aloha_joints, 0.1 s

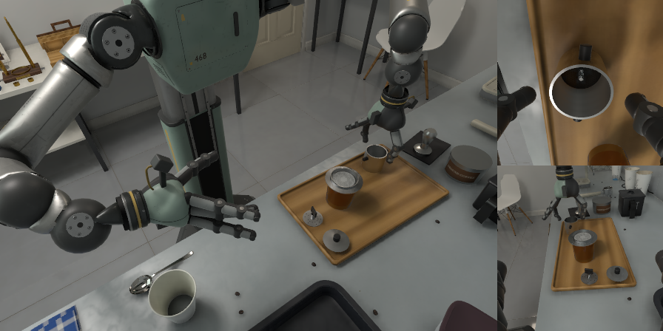R joints 12 63 4 110 -64 44 139, 480 -230 265, 16 97 -19, 99 -16 0, 126, tips 0 -76 145, 23 103 129, 0 74 147, -23 103 129. L joints 111 43 -121 108 -69 10 -42, 510 245 80, 0 0 -100, 97 -24 0, 78, tips 0 49 145, 23 -103 129, 0 -46 147, -23 -102 130. Torso joints 793. Base. Camera 793 -413 661, -57 42 -71, 63 77 -5
[1.944, 0.747, -2.120, 1.882, -1.208, 0.169, -0.727, 0.62, 0.000, 0.049, 0.145, 0.023, -0.103, 0.129, 0.000, -0.046, 0.147, -0.023, -0.102, 0.130, 0.213, 1.097, 0.073, 1.917, -1.110, 0.765, 2.433, 1.00, 0.000, -0.076, 0.145, 0.023, 0.103, 0.129, 0.000, 0.074, 0.147, -0.023, 0.103, 0.129, 0.793, 0.000, 0.000, 0.000]

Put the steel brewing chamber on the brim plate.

[1.918, 0.744, -2.126, 1.873, -1.190, 0.147, -0.730, 0.55, 0.000, 0.046, 0.145, 0.023, -0.103, 0.129, 0.000, -0.041, 0.147, -0.023, -0.103, 0.130, 0.212, 1.097, 0.074, 1.917, -1.110, 0.765, 2.432, 1.00, 0.000, -0.075, 0.145, 0.023, 0.103, 0.129, 0.000, 0.074, 0.147, -0.023, 0.103, 0.129, 0.793, 0.000, 0.000, 0.000]
